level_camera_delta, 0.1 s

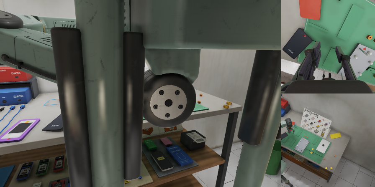R -221 167 680, 0 100 0, 72 0 69, 41. Base. Camera 284, 0 28 96, 100 -1 0

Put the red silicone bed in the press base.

R473505515500447500536
